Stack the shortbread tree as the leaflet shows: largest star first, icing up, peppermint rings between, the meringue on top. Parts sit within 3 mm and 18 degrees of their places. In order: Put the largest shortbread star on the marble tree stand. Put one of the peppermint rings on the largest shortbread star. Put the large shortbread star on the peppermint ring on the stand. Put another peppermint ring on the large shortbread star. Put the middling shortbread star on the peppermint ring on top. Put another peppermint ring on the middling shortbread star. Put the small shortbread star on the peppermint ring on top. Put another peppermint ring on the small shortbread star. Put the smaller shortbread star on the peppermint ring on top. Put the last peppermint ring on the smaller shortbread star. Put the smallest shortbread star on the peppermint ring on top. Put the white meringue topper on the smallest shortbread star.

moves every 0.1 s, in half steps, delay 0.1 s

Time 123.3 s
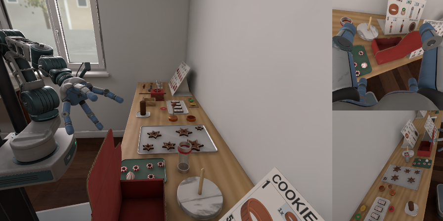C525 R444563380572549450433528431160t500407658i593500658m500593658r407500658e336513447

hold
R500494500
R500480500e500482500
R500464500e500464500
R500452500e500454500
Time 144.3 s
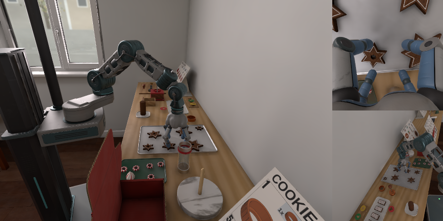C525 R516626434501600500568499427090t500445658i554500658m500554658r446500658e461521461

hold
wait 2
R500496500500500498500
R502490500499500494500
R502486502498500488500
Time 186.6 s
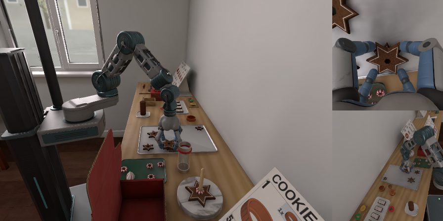C525 R507629433500600500562500422075t500453657i548500657m500547657r452500657e462512457

hold
hold
hold
Rt500511500i488500500m500488500r512500500
hold
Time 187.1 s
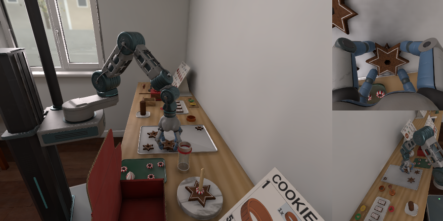C525 R507630433500600500562500422077t500452657i548500657m500548657r452500657e463513457

Rt500499500i499500500m500499500r501500500
Rt500499499i497500498m500498498r502500498
Rt500500499m500497498
Rm500497499
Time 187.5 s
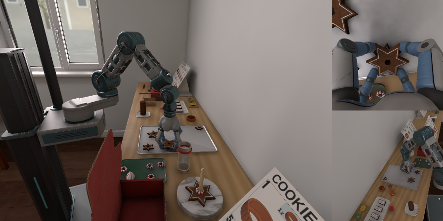C525 R507630433500600500562500422072t500454657i546500658m500546658r454500658e462512457

hold
hold
R500492500t500502499i496500499m500496499r504500499
R500482500
R501466494i495500499
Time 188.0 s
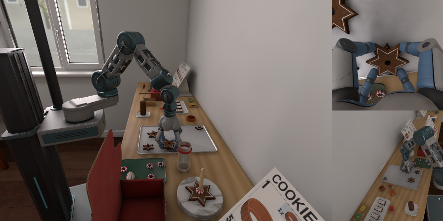C525 R507629433500600500562500422071t500455657i545500657m500545657r455500657e462512457

R504450486t500502500r504500500
R510434473500498500500
R514424462500496500500
R518416448500496502500
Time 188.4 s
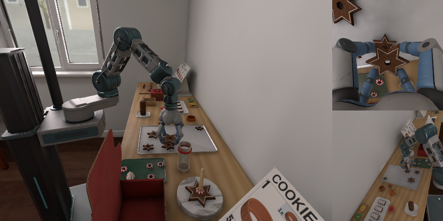C525 R508617430500600500563499422071t500455657i545500657m500545657r455500657e459508457

R522414441502496502500
R525416435502496500500
R526426429500494500500
R527444421500494500500
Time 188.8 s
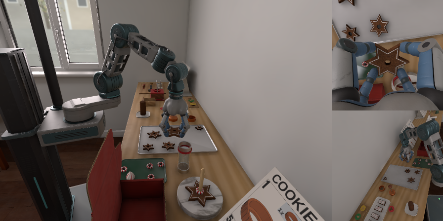C525 R513600417500600500565500424071t500455657i545500657m500545657r455500657e457505453

R532462412500494500500
R536480402500492500500
R537492398500492500500
R537500397500492500500
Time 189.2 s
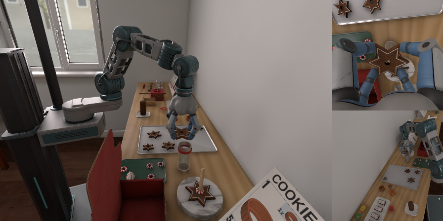C525 R519592398500600500569500428071t500455657i545500657m500545657r455500657e462508442

R537504395500494500500
R537506395500494500500
R537506397498492498500e538554415
R534508404498492498500e533558420
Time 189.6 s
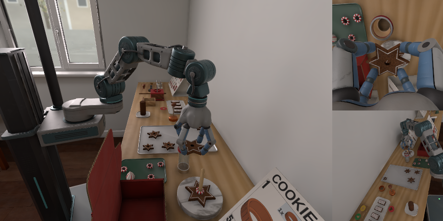C525 R527593376499600501573501432071t500455657i545500657m500545657r455500657e472516424

R530508416498494498500
R522508439500496498500
R515506460
R507502483498498498500
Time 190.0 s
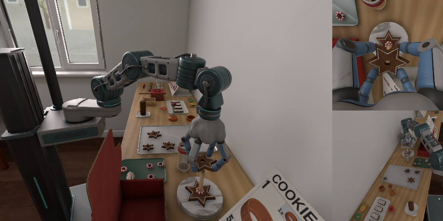C525 R532595360499600501576501435071t500455657i545500657m500545657r455500657e477528408

R503500494
hold
hold
hold
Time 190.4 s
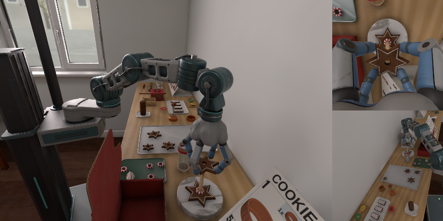C525 R533595359500600500576500435071t500455657i545500657m500545657r455500657e478529406

R500504502
R499512504
R499520504
R499522504
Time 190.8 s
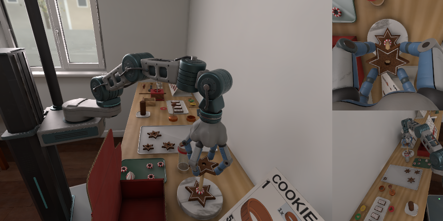C525 R533596359500600500576500435071t500455657i545500657m500545657r455500657e478529406

R500524502
R500530500
R500542500i496499500r504499499
R500554500i495499500r504499499
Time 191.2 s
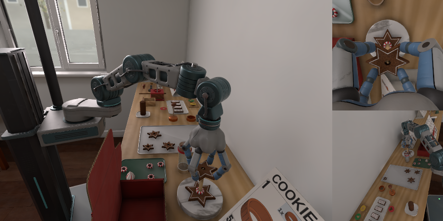C525 R533603359500600500576500435071t500455657i545500657m500545657r455500657e478530406

R500566500i495499500r504499499
R500572500i495499499r504499499
R500564500i496499499r504499499
R500552500i495499499r504499499
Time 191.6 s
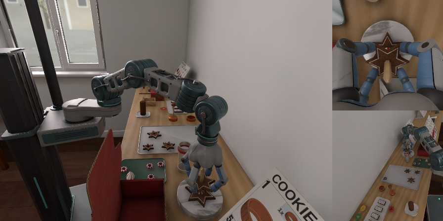C525 R533616359500600500576500435071t500455657i545500658m500545657r455500657e480535406

R500532500i496499499r504499499
R500516500i495499499r504499500
R500506500i495499499r504499500
Ri495499499r504499499
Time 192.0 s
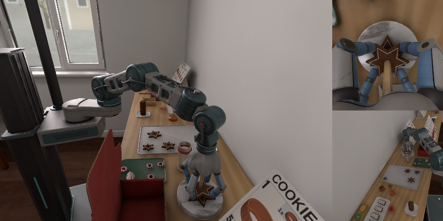C525 R533623359500600500576500435071t500455657i545500657m500545657r455500657e480538405

Ri496499499r504499499
Ri496499499r504499499
Ri495499499m501497500r504499499
Rt500501500i498499500m500498500r502499500
Rt500499500i500500501m500499500r499500500
Rt500498500i502500500m500502500r498500500
Rt500496500i503500500m500504500r496500500
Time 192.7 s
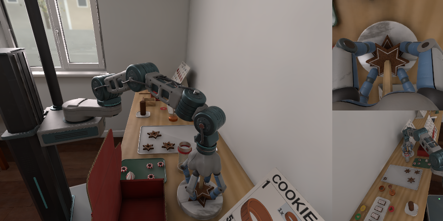C525 R533623359500600500576500435072t500454657i546500658m500546657r454500657e480538405

Rt500497500r497500500
hold
Ri502500500
Rm500501500r499500500
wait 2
R500488500
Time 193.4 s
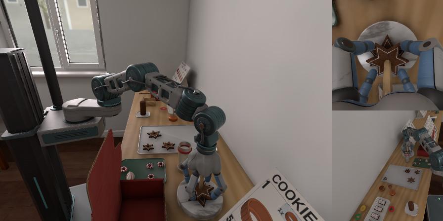C525 R533623359500600500576500435079t500451657i550500658m500549657r451500657e480538405

R500472502t500505500i494500499m500494500r506500500
R500446502t500511500i488500499m500488500r512500500
R498424502t500511500i488500500m500488500r512500500
R498406500t500511500i489500500m500488500r512500500e489470506
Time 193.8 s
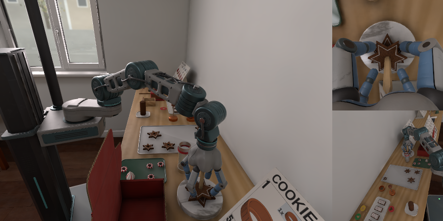C525 R533617360500600500576500435069t500456657i545500657m500544657r456500657e480535406

R493400503500500498500t500511500i489500500m500488500r512500500e484466510
R479414515497500493500t500501500i498500500m500498500r502500500
R459434528492500487500t500504499i493500498m500493498r507500498
R436464548487500480500t500504500i496500500m500496500r504500500
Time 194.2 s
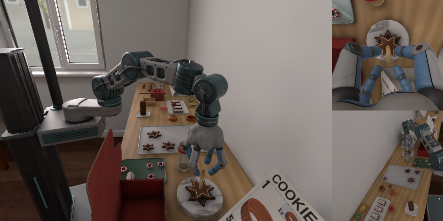C525 R531598360503600499576497435044t500468657i533500657m500532657r468500657e476526410

R420486560484500475500t500503501
R408500568482500473500t500502501i498500501m500499501r501500501
R404508570482500471500t500502499i496500499m500496499r504500499
R404520568484500473500t500501500i501500500m500499500r501500500
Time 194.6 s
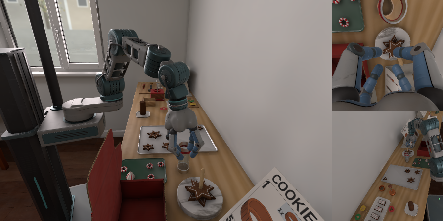C525 R517593372521597487574476437038t500471658i529500657m500528657r472500657e457509432

R409532564488500476500i500500501m500501500r499500500
R416548559491500482500i501500501
R420560556494502487500
R424568555
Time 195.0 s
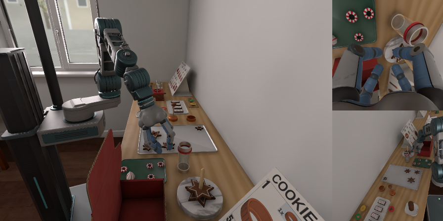C525 R498599385538590477568456441037t500472657i528500658m500528657r472500657e440500449

R431572550502500500500
R443566541505500507500
R456558532508500511500
R479544517513500520500
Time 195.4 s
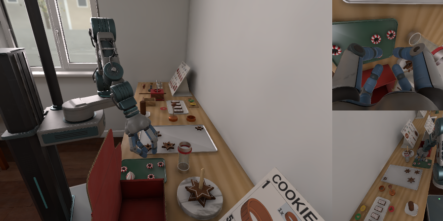C525 R484613396539589477567455440038t500471658i528500658m500528657r472500657e435500451

R499534504516500529500
R513524492517500533500
R518520489519500533500e552528468
R518518489517500533500
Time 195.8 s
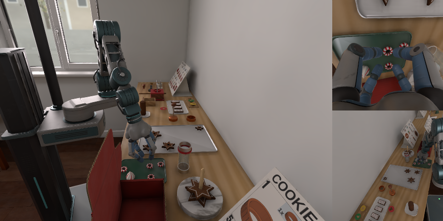C525 R482621398523596487573474437038t500472658i528500658m500528657r472500657e441503445

R518516491516500529500
R515510492511500522500
R509508495508500513500
R504504499
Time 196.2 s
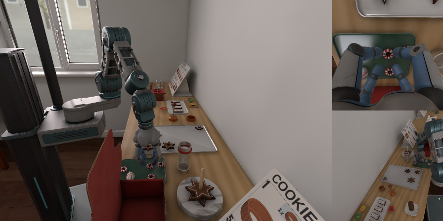C525 R485625396503600498576497435038t500472658i528500658m500528657r472500657e452509439

hold
R500500500500500500500
hold
hold
R500506500
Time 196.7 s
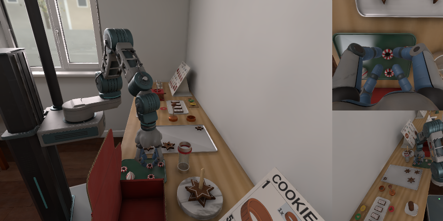C525 R485625396500600500576500435038t500472658i528500658m500528657r472500657e453510437

R500512502
R500518502
R500520502
R500520500
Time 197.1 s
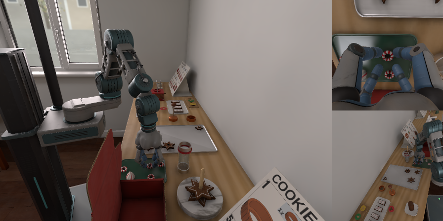C525 R485627396500600500576500435038t500472658i528500658m500528657r472500657e454511436

R500520500
R502514500
R500508500
R500506500
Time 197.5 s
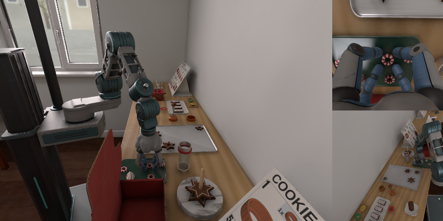C525 R485631396500600500576500435038t500472657i528500658m500528657r472500657e455513435

Rt500505500i495500500m500496500r504500500
hold
Rt500505500i495500500m500496500r504500500
Rt500504500i496500500m500496500r504500500
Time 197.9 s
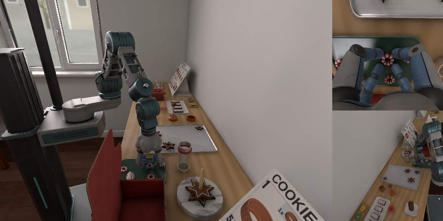C525 R485631396500600500576500435030t500476657i525500657m500525657r475500657e455513435

Rt500501499i498500499m500498499r502500499
Rt500503499i494500498m500495498r505500498
Rt500503499m500495498
Rr504500499
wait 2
R500496500
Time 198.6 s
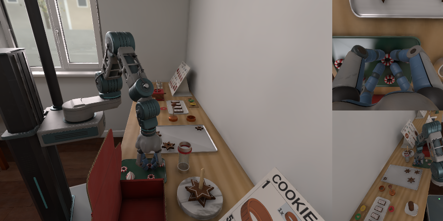C525 R485631396500600500576500435023t500479657i521500657m500522656r478500656e455513435

R502486498
R507468495
R514450490
R526436480
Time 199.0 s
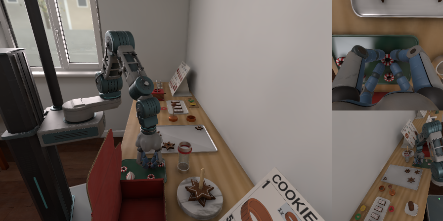C525 R486628396500600500576500435023t500479657i521500657m500522656r478500657e455511436

R540424468
R549418461
R556418456
R562424451
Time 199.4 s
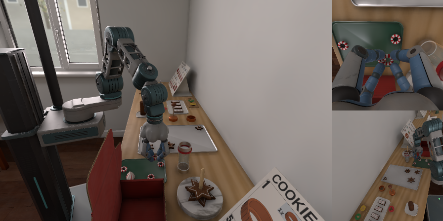C525 R493613390500600500576500435023t500479657i521500657m500522656r478500657e455508437

R569434446
R576450441
R581462436
R586474433500500500500
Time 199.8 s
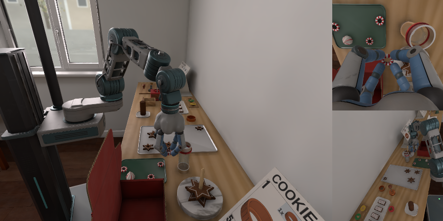C525 R507599379500600500576500435023t500479657i521500657m500522656r478500657e461510430

R586482431
R581488436
R572492443
R555498458
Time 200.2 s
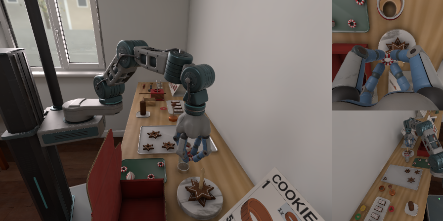C525 R525594365499600500576501435023t500479657i521500657m500522656r478500657e472521414

R535502471
R516502486
hold
R502500500
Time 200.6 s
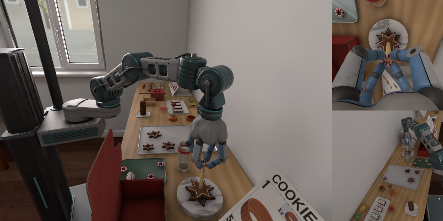C525 R533594359499600500576501435023t500479657i521500657m500522656r478500657e478529405

hold
hold
R502506500
R502514500
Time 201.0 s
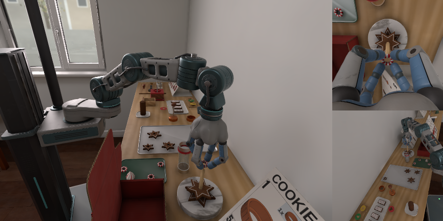C525 R533594359500600500576500435023t500479657i521500657m500522656r478500657e478529405

R502524500
R502530500
R500540502
R500550500e505518505
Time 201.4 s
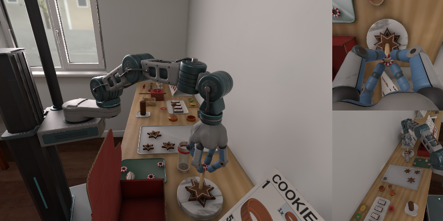C525 R533598359500600500576500435023t500479657i521500657m500522656r478500657e478530405

R500562500e508524503
R502572500i499500499e508526501
R502568500e506524501
R502554500i500500501
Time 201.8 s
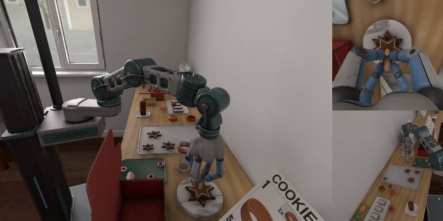C525 R533610359500600500576500435020t500479657i519500656m500519655r479500656e479535406

R502536500
R500520500
hold
R502504500
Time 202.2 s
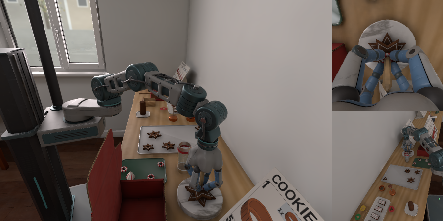C525 R533619359500600500576500435020t500479657i519500657m500519655r479500656e480538405

Rt500503499i498500499
hold
hold
Rt500501499i500500499r501500499
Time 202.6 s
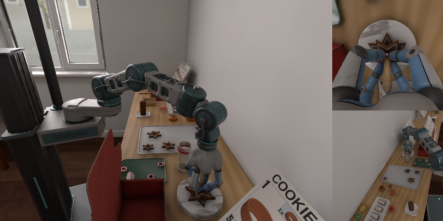C525 R533619359500600500576500435020t500479657i518500656m500519655r479500656e480538405

Rt500499500i501500500r501500500
Rt500498500i503500500m500502500r498500500
Rt500498500m500503500
Ri502500501
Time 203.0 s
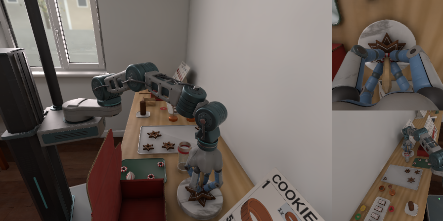C525 R533619359500600500576500435022t500478657i520500656m500519655r478500656e480538405

hold
Rm500499500
Rt500499500i502500500m500501501
Ri503500501m500503502r499500501
R500496500t500493501i509500501m500509502r492500501
R500488500t500482501i520500501m500521502r481500501
R500474500t500477501i523500500m500524501r477500501
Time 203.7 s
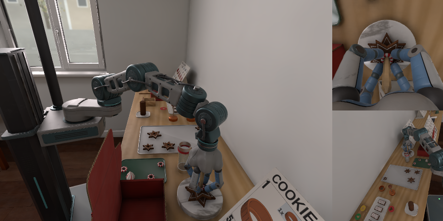C525 R533619359500600500576500435031t500474657i525500657m500524657r475500657e480538405

R498452500r482500500
R498430500t500492499
R497412504
R494408509498500498500i502500500
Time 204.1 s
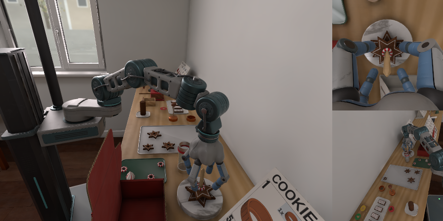C525 R533609359500600500576500435076t500452658i547500658m500547658r453500658e479534406

R485420528495502491500
R474440549492504485500
R460462573489506478500
R450480587488508474500e415424626
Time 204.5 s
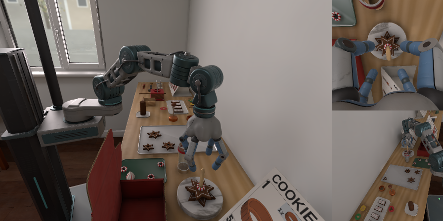C525 R531593364507600496575493434077t500451657i548500658m500548658r451500658e473521415

R444492596489510470500
R442498598489508470500
R442508594493508470500
R445518592497508471500
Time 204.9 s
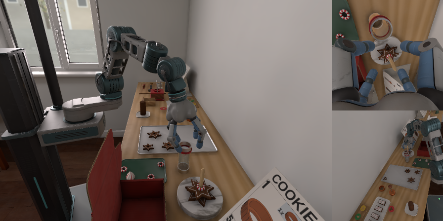C525 R521590383527595486567471432077t500451657i548500658m500548658r451500658e454506441

R447528591500508476500
R447534591503506482500
R449538589508504489500
R449538589511504496500
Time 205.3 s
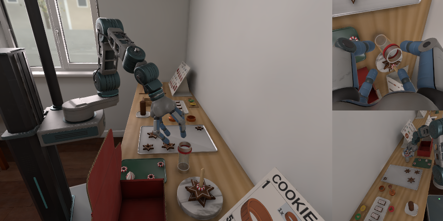C525 R510595403544588483556458429077t500451657i548500658m500548658r451500658e439500457

R452538587512506498500
R452536587512506500500
R450536587514504500500
R449536589516504501500
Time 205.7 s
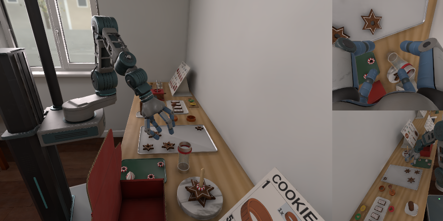C525 R500603421546588488552462424077t500451657i548500658m500548658r451500658e431497466

R451536589516504501500e468500525
R451536589516504503500e462506524
R450536587516504503500e461510518
R452536584516504503500e467508515
